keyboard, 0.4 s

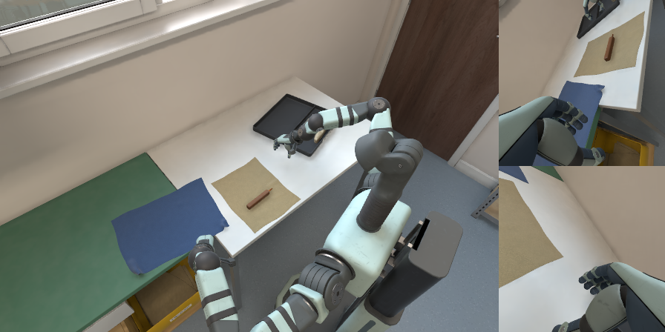R 145 1012 958, -1 100 0, -74 -1 68, 66, tips 13 0 104, 18 79 106, 4 79 105, -10 79 102. L -139 965 443, -1 100 0, 13 0 -99, 40, tips 13 -13 105, 17 -66 105, 3 -66 106, -11 -66 102. Base. Camera 1875, -1 76 65, 100 1 0

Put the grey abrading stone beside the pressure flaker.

R> d53 r7 w95 q3
